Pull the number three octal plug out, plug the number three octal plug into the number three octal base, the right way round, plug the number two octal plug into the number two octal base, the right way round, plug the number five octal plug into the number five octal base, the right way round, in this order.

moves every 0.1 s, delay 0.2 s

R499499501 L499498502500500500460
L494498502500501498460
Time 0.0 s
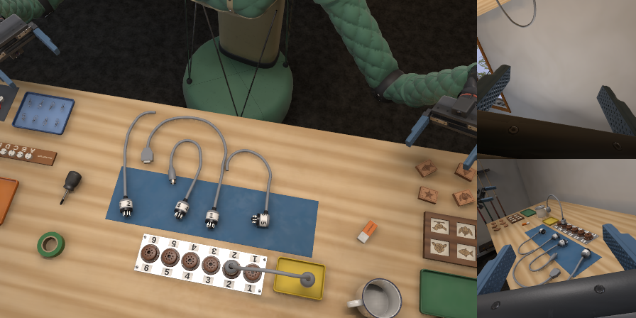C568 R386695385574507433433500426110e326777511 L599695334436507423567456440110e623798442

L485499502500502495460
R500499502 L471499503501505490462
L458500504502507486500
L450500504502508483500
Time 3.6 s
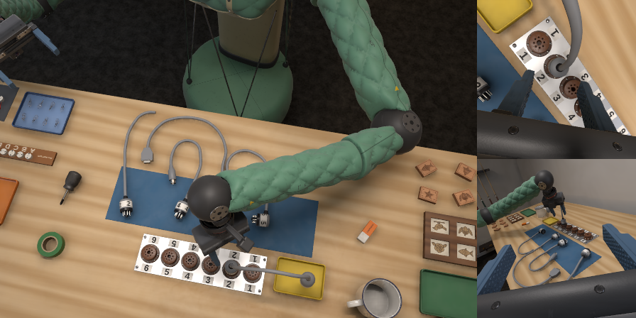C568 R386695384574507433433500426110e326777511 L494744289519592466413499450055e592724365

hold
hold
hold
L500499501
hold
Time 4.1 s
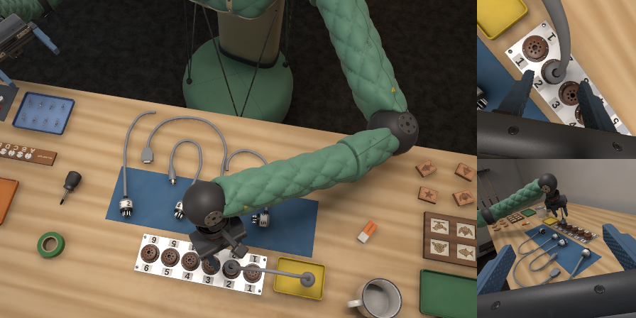C568 R386695385574507433433500426110e326777511 L493744288519592466413500451055e592725364

L501498502
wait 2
L500498501
hold
L500499501500500500497
L501502500500500500497
L502506499
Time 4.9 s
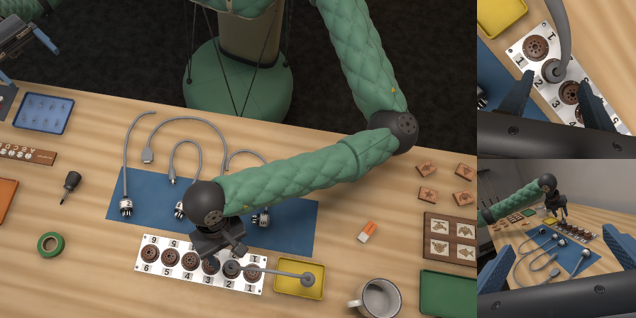C568 R386695385574507433433500426110e326777511 L493744289519592466413500451055e592725364

L503511497500500500497e498503500
L504516495500500500493
L504518494
L503518495
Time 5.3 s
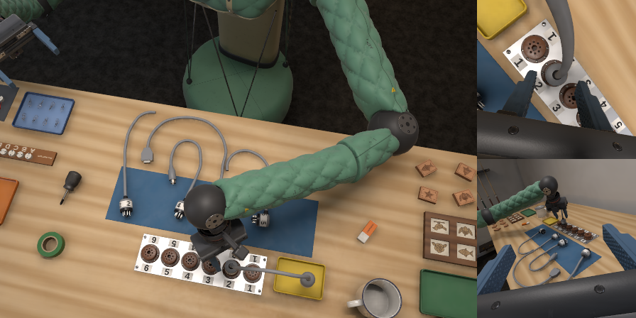C568 R386695385574507433433500426110e326777511 L495750287519592466413500451045e592725365

L502513497
L502508499
L502503500
L501500500
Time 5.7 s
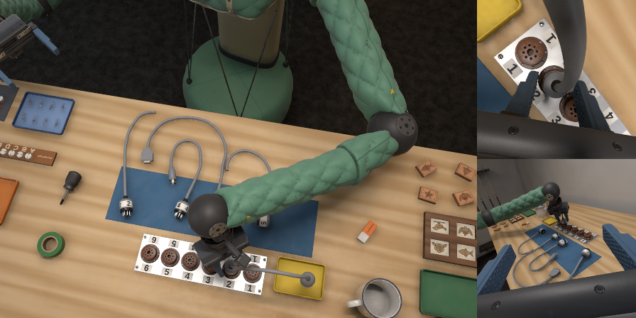C568 R386695385574507433433500426110e326777511 L495755285519592466413500451045e593728366

hold
L500498501500500500460
L500498501500500500460
L500498501500500500460
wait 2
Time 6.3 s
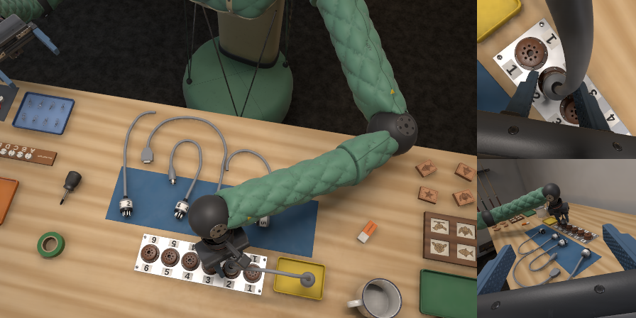C568 R386695385574507433433500426110e326777511 L495756285519592466413500451045e593728366

L501498501500500500463
hold
hold
hold
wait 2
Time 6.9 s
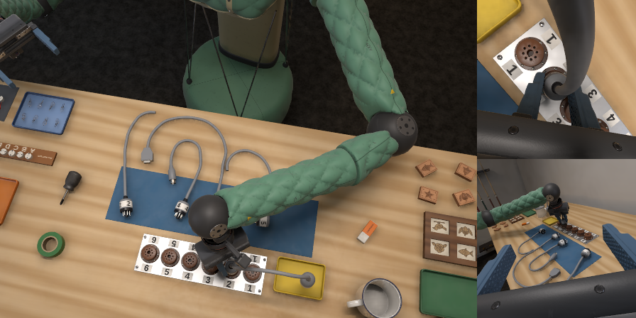C568 R386695385574507433433500426110e326777511 L495756285519592466413500451030e593728366

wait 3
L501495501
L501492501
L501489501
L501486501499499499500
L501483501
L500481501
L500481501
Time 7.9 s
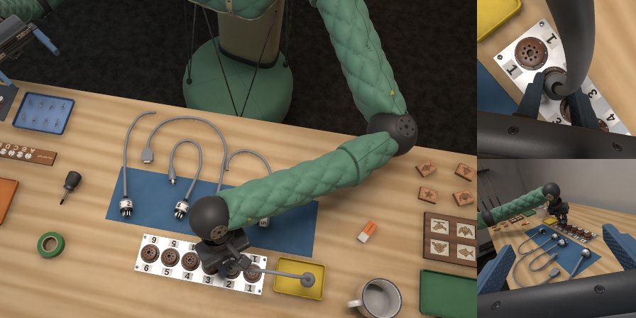C568 R386695384574507433433500426110e326777511 L495755285519592467413501451030e593728365

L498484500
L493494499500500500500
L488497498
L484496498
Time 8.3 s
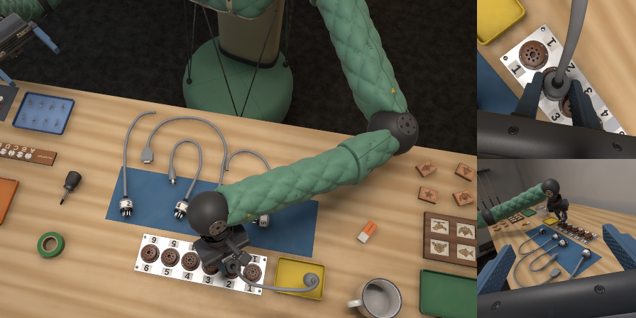C568 R386694385574507433433500426110e326777511 L495750285520592466413500450034e591726364

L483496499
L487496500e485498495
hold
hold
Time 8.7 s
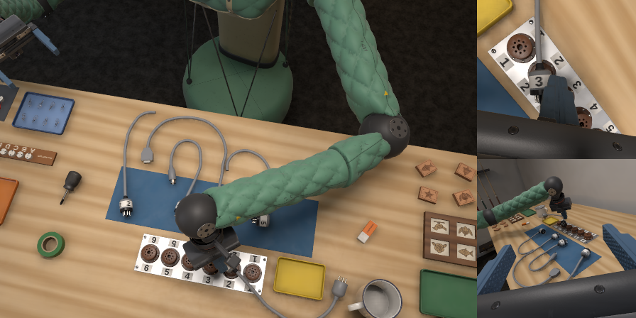C568 R385695384574507433433500426110e326777511 L488749284520592466413500450000e585726362

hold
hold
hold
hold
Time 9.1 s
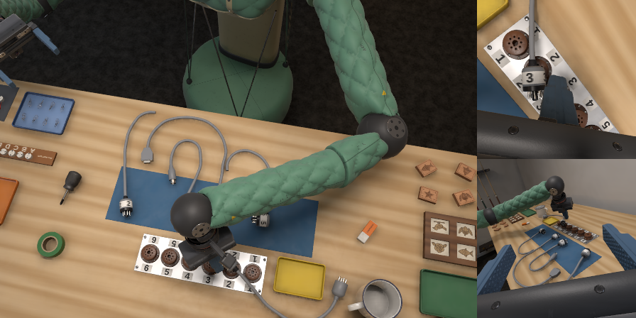C568 R386695385574507433433500426110e326777511 L488749284520592466413500450000e585725362

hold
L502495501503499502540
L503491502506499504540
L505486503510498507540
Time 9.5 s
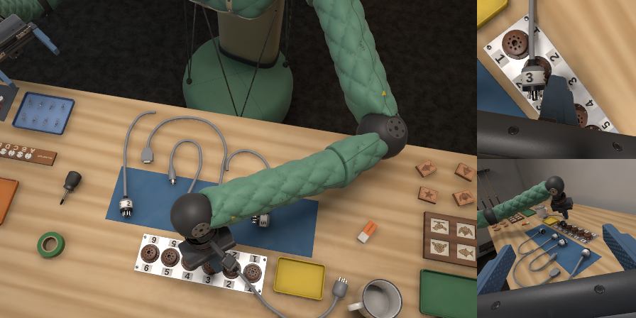C568 R385695385574507433433500426110e326777511 L488749284519592466413500450000e585725362

L507483503514497510540e499491498
L507482503516497511523e502481497
L507481503516497512500e505475497
L506485503516497512500e501486498
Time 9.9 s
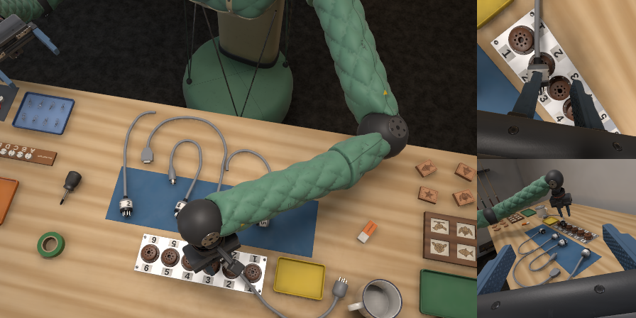C568 R386695385574507433433500426110e326777511 L490743285508599485415499447048e587721362

L505490503516496512500
L503496502516496512500e494505499
L503500502516497512500e497499499
L503502502515497512500
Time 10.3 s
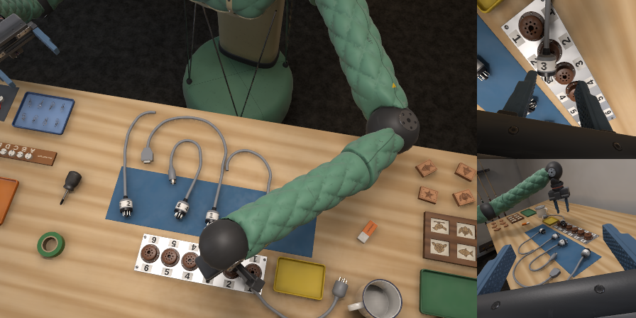C568 R386695385574507433433500426110e326777511 L492739286491599508419497442048e589718362

L502503502515496513500
L501505502515496513500
L502505501515496513500e492515500
L503505501515497513500e492514500
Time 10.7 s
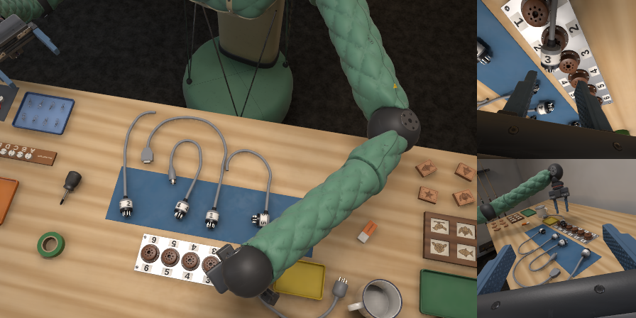C568 R386695385574507433433500426110e326777511 L492741286473592528422496437048e590720363

L504504501515497512500e491514500
L505505502516496512500
L505505502516496512500
L505505501515496512500
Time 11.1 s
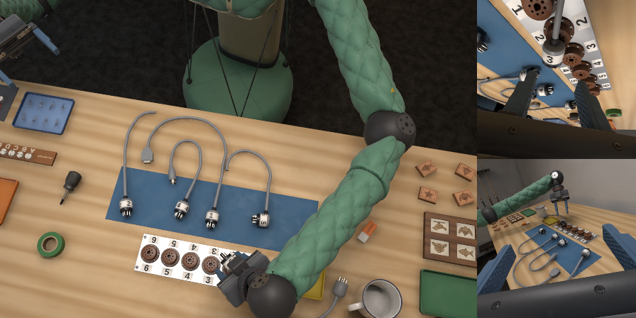C568 R386695385574507433433500426110e326777511 L494743286456578545426497433048e589726364

L505506501514497511500
L503511503511498509500
L500514504507498506500
L497519505504499503500
